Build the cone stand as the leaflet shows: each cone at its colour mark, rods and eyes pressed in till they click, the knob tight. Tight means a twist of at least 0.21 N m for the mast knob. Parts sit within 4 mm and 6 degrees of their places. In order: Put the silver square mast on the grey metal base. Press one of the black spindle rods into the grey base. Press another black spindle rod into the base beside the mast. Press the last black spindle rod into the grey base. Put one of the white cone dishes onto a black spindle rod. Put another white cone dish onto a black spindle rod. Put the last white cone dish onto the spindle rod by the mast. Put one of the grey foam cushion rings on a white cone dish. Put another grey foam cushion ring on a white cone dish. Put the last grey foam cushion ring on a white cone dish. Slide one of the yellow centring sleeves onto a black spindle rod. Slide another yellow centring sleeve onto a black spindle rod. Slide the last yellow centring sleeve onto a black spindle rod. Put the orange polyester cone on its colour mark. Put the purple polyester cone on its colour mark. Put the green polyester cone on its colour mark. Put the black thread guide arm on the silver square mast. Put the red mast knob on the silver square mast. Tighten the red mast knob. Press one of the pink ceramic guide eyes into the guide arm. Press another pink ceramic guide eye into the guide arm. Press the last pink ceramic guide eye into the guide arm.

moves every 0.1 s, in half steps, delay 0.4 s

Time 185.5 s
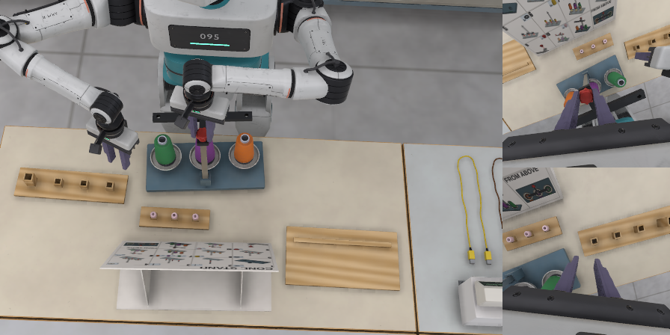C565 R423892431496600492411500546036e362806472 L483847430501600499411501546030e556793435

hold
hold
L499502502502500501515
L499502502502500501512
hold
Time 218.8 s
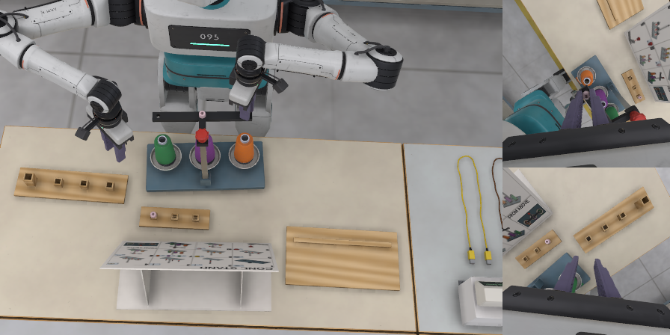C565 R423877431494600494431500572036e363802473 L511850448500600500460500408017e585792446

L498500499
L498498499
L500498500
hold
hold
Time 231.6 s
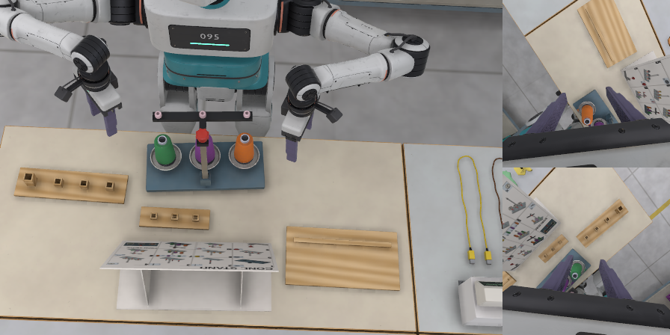C565 R423835431493600495439500579060e367788475 L544847426508600497459500409090e605798459

hold
hold
hold
hold
hold
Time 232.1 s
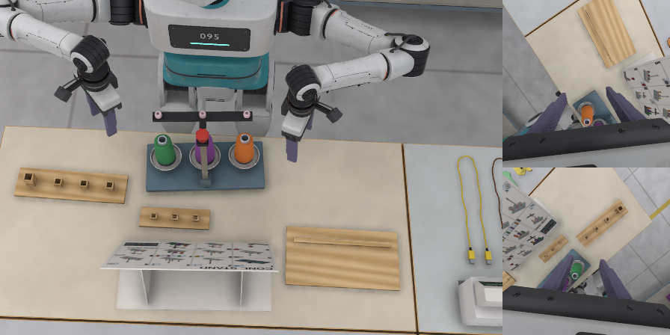C565 R423835431493600495439500579060e367788475 L544847426508600497459500409090e605798459

hold
hold
hold
hold
hold
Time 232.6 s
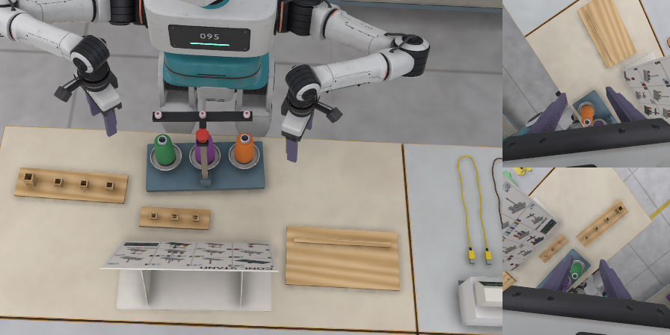C565 R423835431493600495439500579060e367788475 L544847426508600497459500409090e605798459

done
